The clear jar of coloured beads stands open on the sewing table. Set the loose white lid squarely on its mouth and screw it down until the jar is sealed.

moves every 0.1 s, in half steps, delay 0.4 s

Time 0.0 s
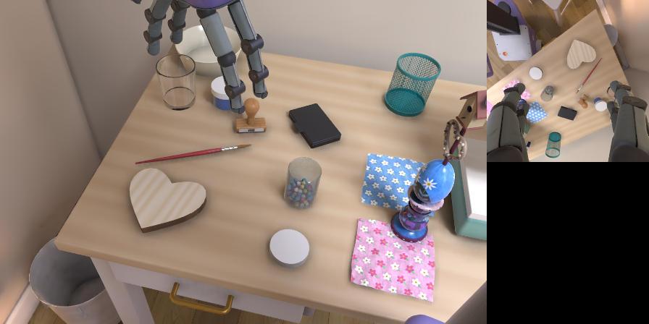C549 R486578353500600500429500570126t518426647i518574647m482574647r482426647e540499292

hold
R505504496t500506500i500494500m500494500r500506500
R511514491t500512500i500489500m500489500r500511500
R522528483500498500500t500511500i500489500m500489500r500511500
R536546474t500509499i500490499m500490499r500510499
R545560467500498500500t500506500i500489500m500489500r500511500
R550568463500498500500t500505500i500489500m500489500r500511500
R553572460500496500500t500505500i500495500m500495500r500505500
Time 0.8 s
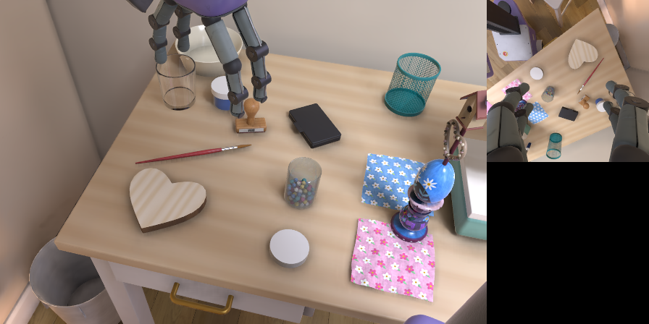C549 R489581352500600500428500570110t518437647i518563647m482563647r482437647e542498291

R553572460t500507500i500496500m500496500r500504500
R550572463500498500500t500499500i500494500m500494500r500506500
R548574464t500509501i500478499m500478499r500522499
R547578465500498500500t500502500i500501500m500501500r500499500
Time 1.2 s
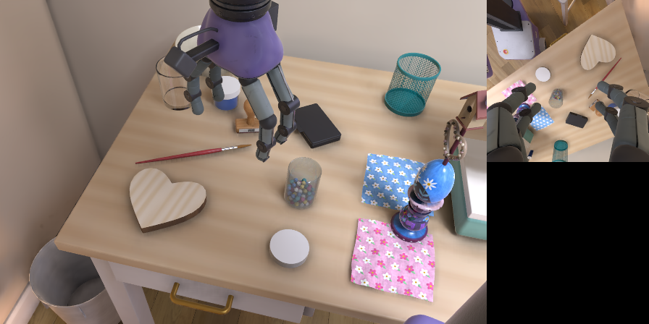C549 R498594345500600500427500568093t518444647i518552647m482552647r482448647e546495288

R543582468t500502500i500506500m500506500r500494500
R536576474
R523564481
R513548490
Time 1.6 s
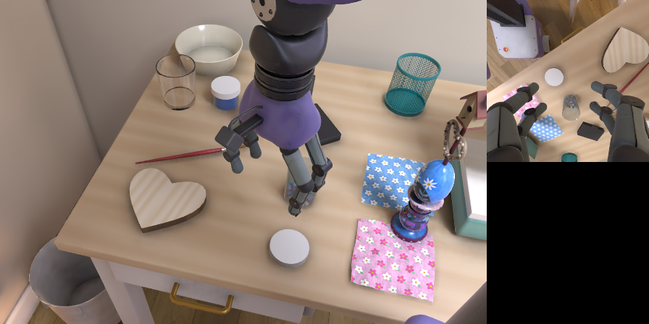C549 R510613335500600500426500567072t518451647i518539647m482539647r482461647e549494287

R506532495
R502516499
hold
hold
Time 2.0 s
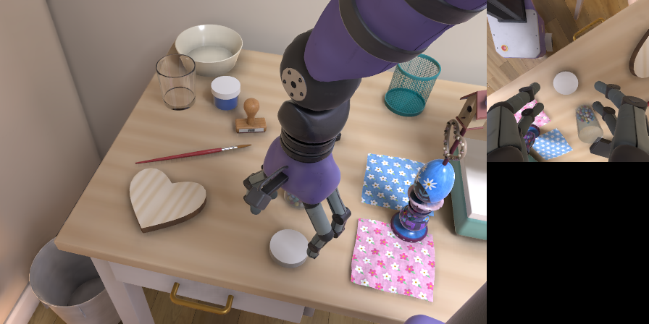C549 R516627331500600500426500567084t518450647i518549647m482549647r482451647e547498293

hold
hold
R500506500t500504500i500497500m500497500r500503500
R500514500t500506500i500496500m500496500r500505500
R500530500i500495500m500495500
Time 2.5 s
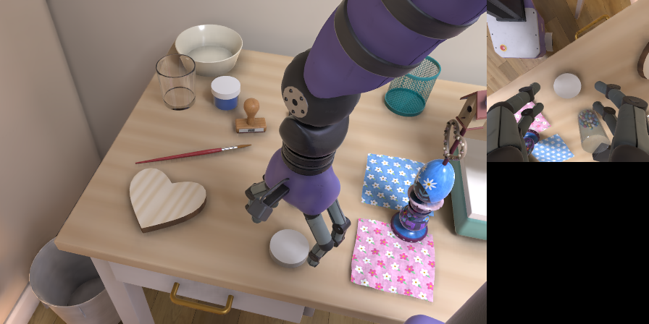C549 R516630331500600500426500567084t518450647i518549647m482549647r482451647e546498294

R500542500i500495500m500495500r500505500
R500542500i500495500m500495500r500505500
R500536500i500495500m500495500r500505500
R500524500t500503500i500495500m500495500r500505500
R500514500t500504500i500495500m500495500r500505500
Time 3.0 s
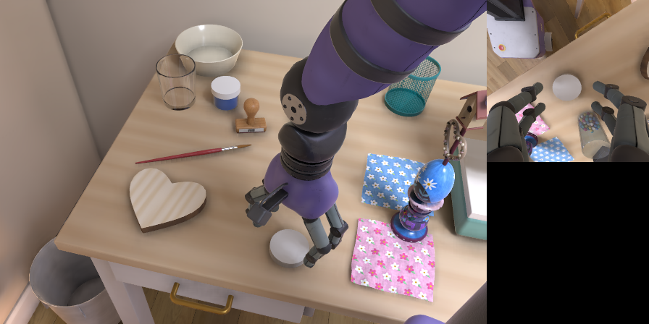C549 R516635331500600500426500567074t518455647i518545647m482545647r482455647e543502298

Rt500504500i500495500m500495500r500505500
R500502500t500505500i500495500m500495500r500505500
Rt500505500i500495500m500495500r500505500
Rt500505500i500495500m500495500r500505500
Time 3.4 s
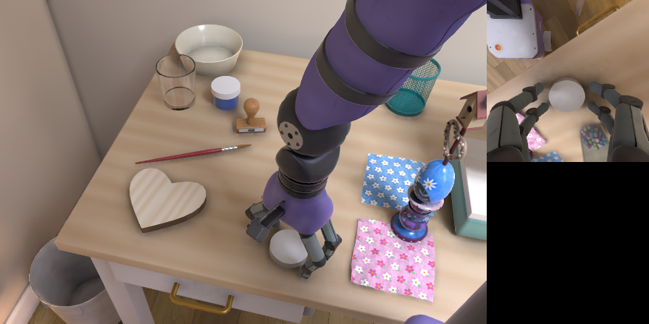C549 R516641331500600500426500567068t518456647i518540647m482540647r482460647e541505302

Rt500506500i500495500m500495500r500505500
Rt500506500i500495500m500495500r500505500
Rt500506500i500495500m500495500r500505500
Rt500506500i500495500m500495500r500505500
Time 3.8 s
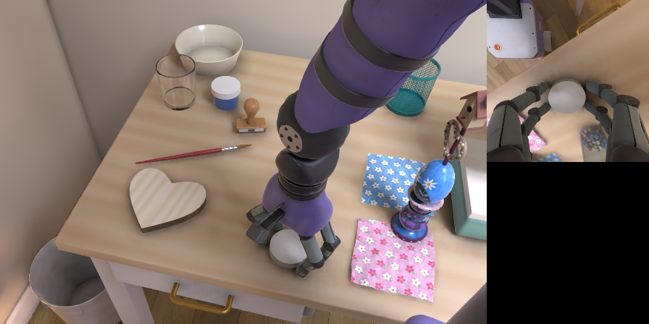C549 R516642331500600500426500567056t518463647i518535647m482535647r482464647e541505302

Rt500501500i500495500m500499500r500505500
Rt500501499i500499500r500501500
R500500500t500506499i500494499m500493499r500505499
R500492500t500510497i500489497m500488497r500510497
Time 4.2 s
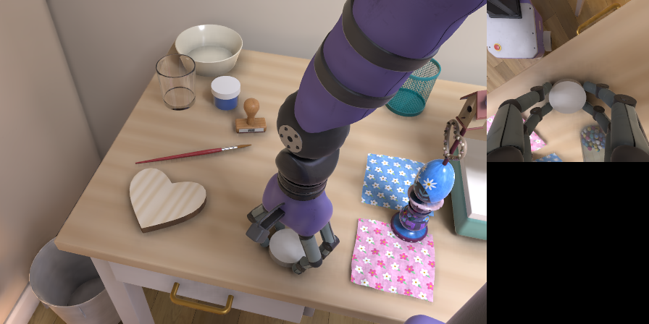C549 R516642331500600500426500567047t518469647i518531647m482531647r482467647e541505302

R500476500t500512497i500485496m500484496r500515497
R502450503r500513497
R503430508
R505418519
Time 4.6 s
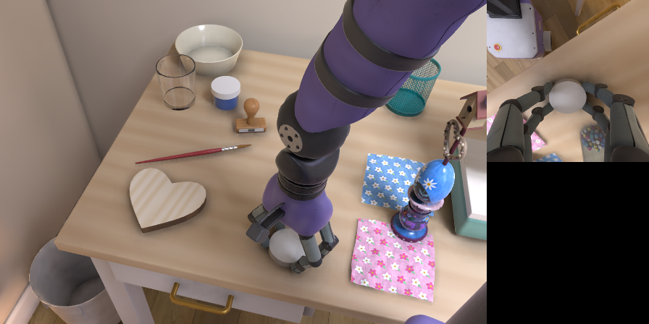C549 R516642331500600500426500567043t519470647i518530647m482530647r482469647e541505302

R509416534
R516426549
R521440562
R524458575e510506515
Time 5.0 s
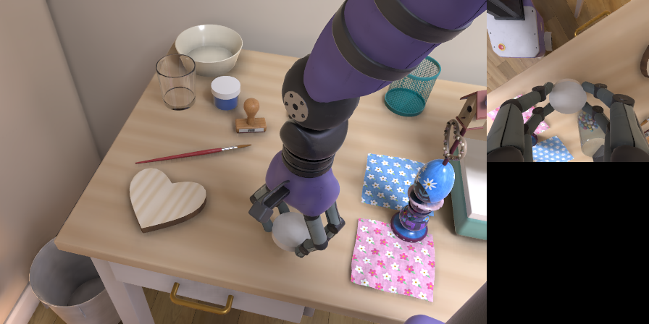C549 R517629333500600500426500567042t519471647i518529647m482529647r482471646e546500296

R526476581
R523496574
R520508558
R512514534
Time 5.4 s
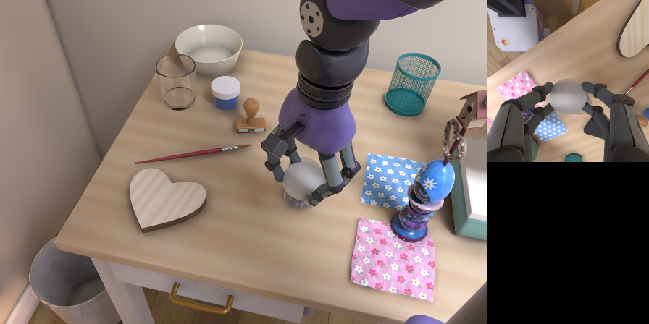C549 R521613347500600500426500567042t519471647i518529647m482529647r482471646e553496292

R505516516
hold
hold
hold
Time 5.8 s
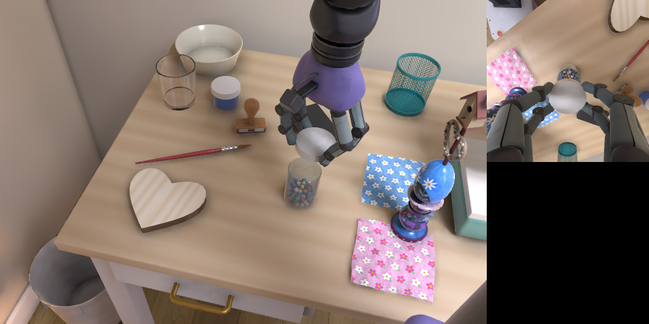C549 R526614359500600500426500567042t519471647i518529647m482529647r482471646e554500300

R498512494498500507500t500512497i500483495m500483495r500515496
R497524490496500511500t500515496i500480494m500479494r500518495
R497532487496500514500i500479494r500519495
R494534487496500514500m500479494
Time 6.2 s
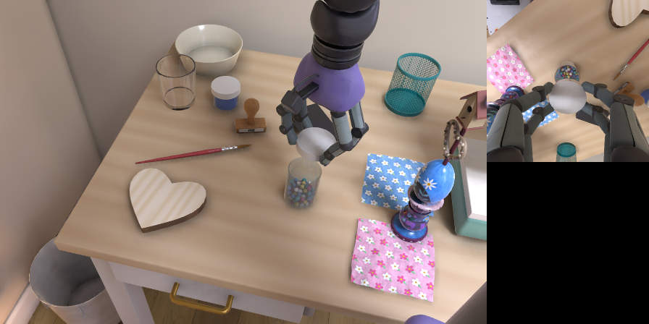C549 R526615360500600500426500567042t519471647i518529647m482529647r482471646e553501301

R497526492496500508500
R495516497498500504500
R493508498
R495504497
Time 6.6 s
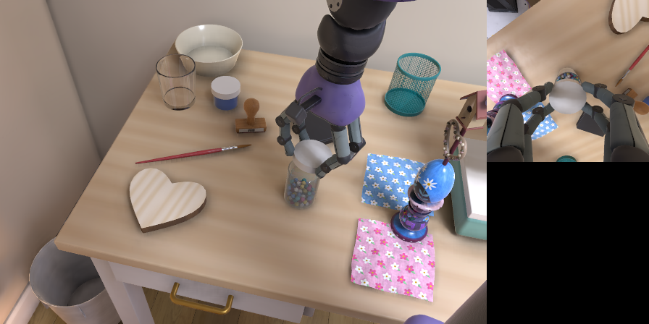C549 R525621358491600498426495567041t519471647i518528646m482528646r482471646e556502303

R492500496500500497500
R493500498502500493500
R496502498504500492500
R496502498504500492500
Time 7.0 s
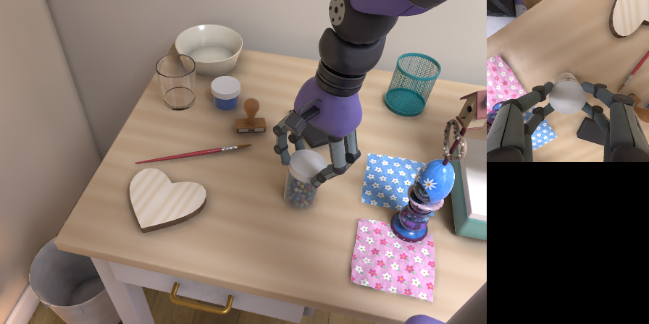C549 R523624357489599496426494567041t519471647i518528646m482528646r482471646e557504306

R496504498505500491500
R497506500505500491500
R499506498502500493500
hold
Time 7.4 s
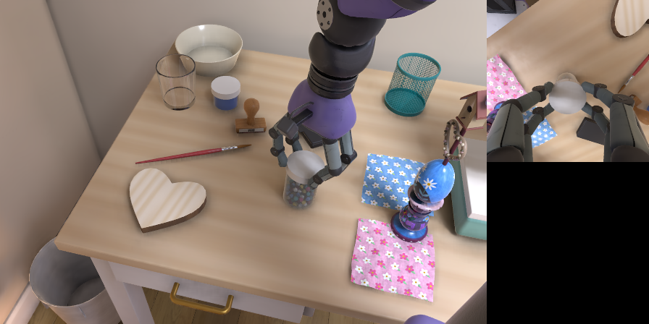C549 R522624357494600498426497567041t519471647i518528646m482528646r482471646e553504305

hold
R502500499497500505500
R503494500496502511500
R507496502496514511500
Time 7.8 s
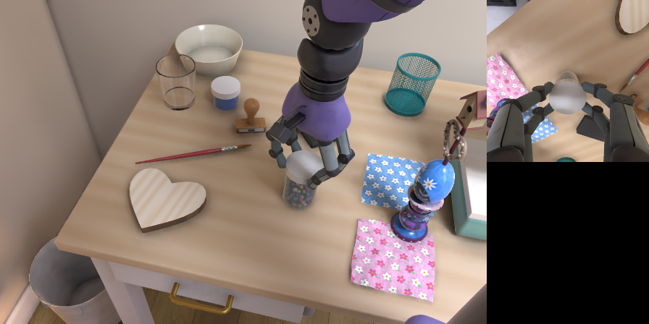C549 R522625356499600500426499567041t519471647i518528646m482528646r482471646e551503304

R506498501495524509500
R499502498495522507500
R495502497497514502500
R490502497500506497500
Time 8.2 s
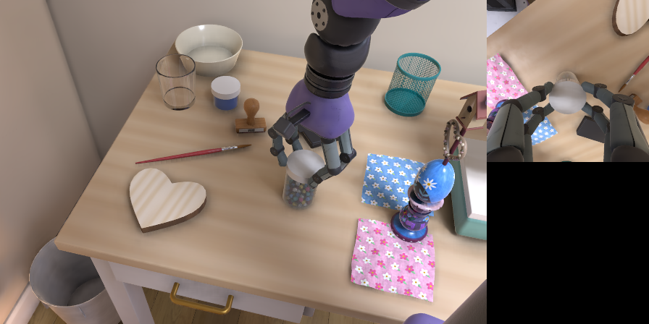C549 R523624357493600498429497570041t519471647i518528646m482528646r482471646e554503305

R490502497503502495500
R492504496504500489500
R496506498504500486500
R501504502504500492500t499515496i501480494m501480494r501519495
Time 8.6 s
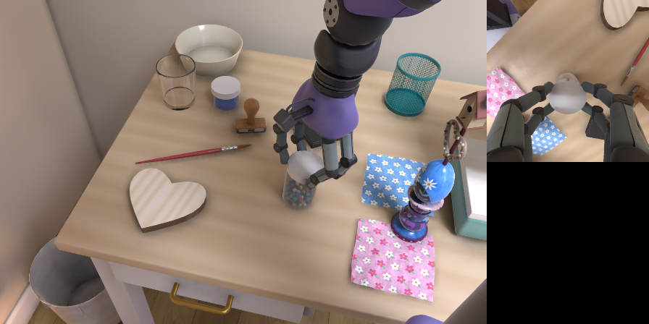C549 R523624357491600497438497578041t519471647i518528646m482528646r482471646e554504305

R504502502502500496500i501480494m501480494r501519495
Ri501480494m501480494r501519495
Ri501480494m501480494r501519495
Ri501480494m501480494r501519495
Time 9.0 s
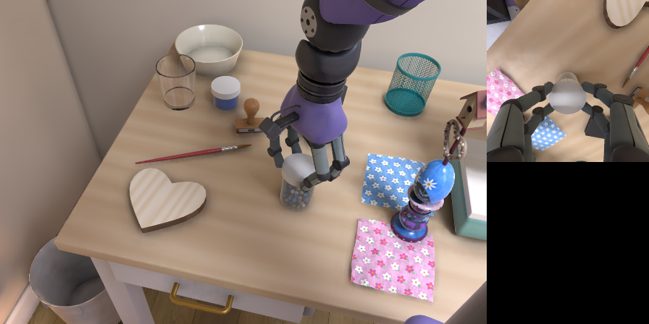C549 R521626356498600500437499578041t519471647i518528646m482528646r482471646e549504304

Ri501480494m501480494r501519495
Ri501480494m501480494r501519495
Rt499516495i501479493m501479493r501520494
R500502500t499524491i501467487m501467487r501532488
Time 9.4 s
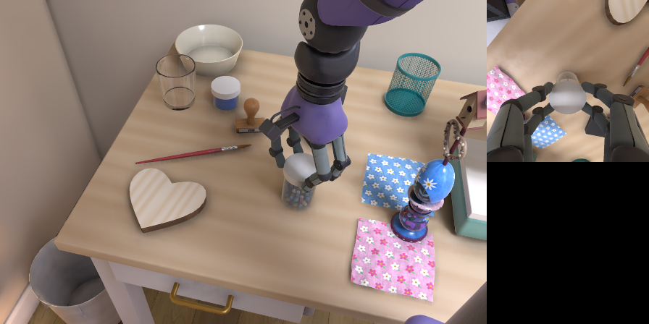C549 R522626356499600500437499578041t519471647i518528646m482528646r482471646e549504304

R500508500t499529489i501462483m501462483r501537484
R499512498i501462483m501462483r501537484
R499514498i501462483m501461483r501537485
R499520498i501462483m501461483r501537485
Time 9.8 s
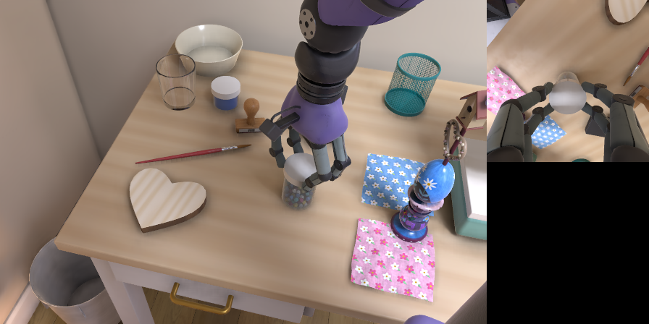C549 R522626356499600500437499578041t519472647i518528646m482528646r482471646e549504304

R500522497i501462483m501462483r501537484
R499526498
R499528498
R500530497500514500500
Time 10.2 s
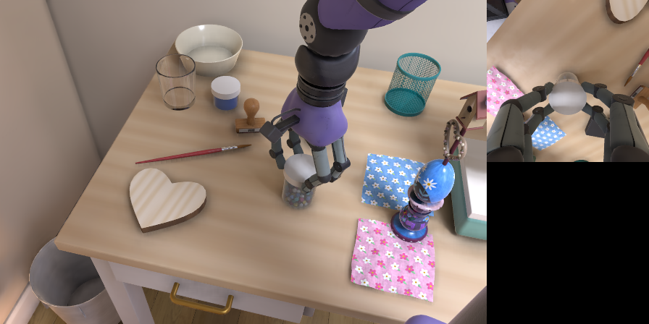C549 R522627356499600500437499578040t519472646i518528646m482528646r482471646e549505305

R500532497498532501500
R500532497497556500500
R500530497497580500500
R500532497497594500500
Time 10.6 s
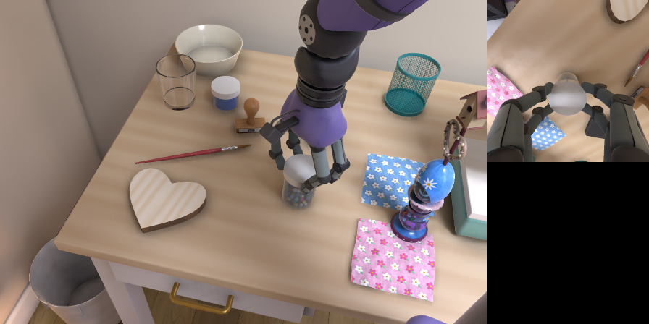C549 R522627356499600501438499579040t519472646i518527645m482527645r482471645e548505305

R502532496497598500500
R502532496499582498500
R502532496499560498500
R502532496497538500500
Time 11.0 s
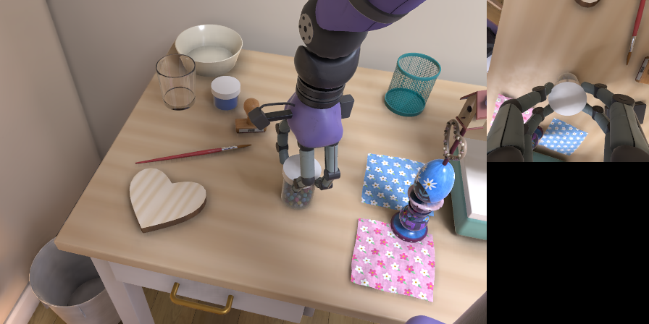C549 R521627356498600501481499598040t519472646i518527645m482528645r482472645e545505304

hold
hold
hold
R503522495t500520493i500473491m500472491r500527491
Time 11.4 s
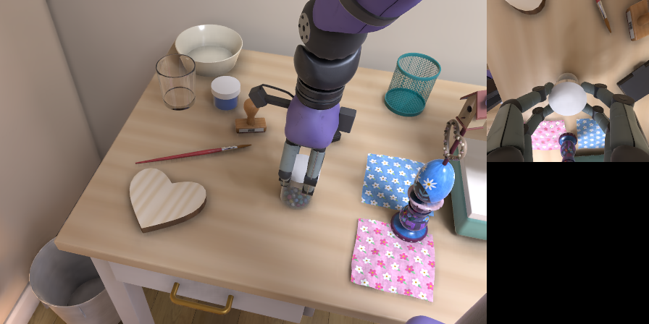C549 R521627356498600501532499595040t519472646i518527645m482528645r482472645e540505302

R503514495t500506499i500491499m500491499r500508499
R503508498t500499500i500500501m500500501r500500501
R503502498t500499500i500501500m500501500r500499500
R503500498499502498500t500498500m500501500r500499500
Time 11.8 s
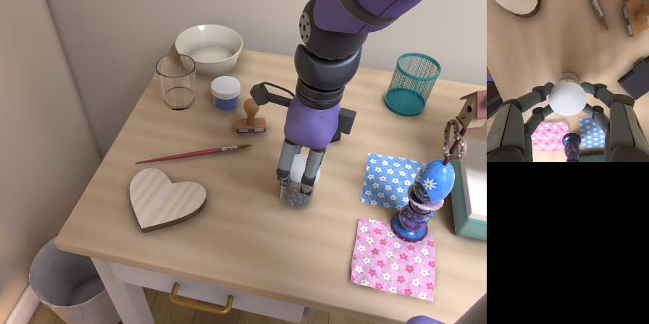C549 R521627356498600501535500594040t519472646i518528645m482528645r482472645e540505301

R500498497t500498500i500501500m500501500r500499500
R500496497t499494500i500505500m500505500r500494500
R500492500t499487500i500513500m500513500r500487500
R500482500t500484500i500518500m500518500r500482500
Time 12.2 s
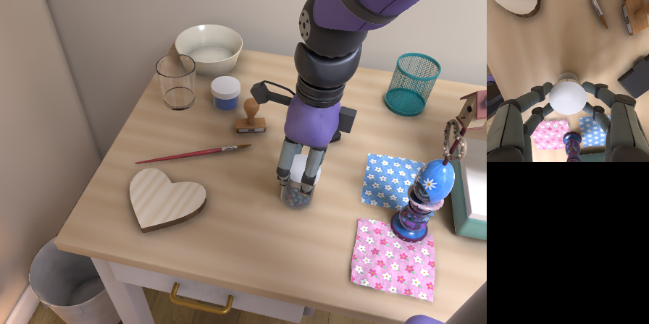C549 R522627356498600501536500593044t519470646i518530646m482530646r482469646e540504301

R500468500t500483500i500519500m500519500r500481500
R500448500t500488500i500513500m500513500
R498436501r500494500
R498432501i500503500
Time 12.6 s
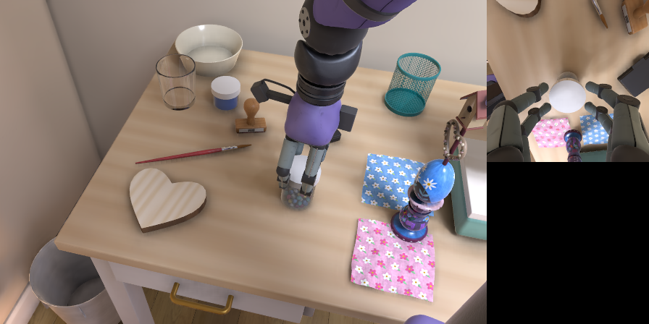C549 R522625356499600500536500593069t518457646i518541646m482541646r482458646e540503300

R500438500
R500452500
R500470500
R498486501
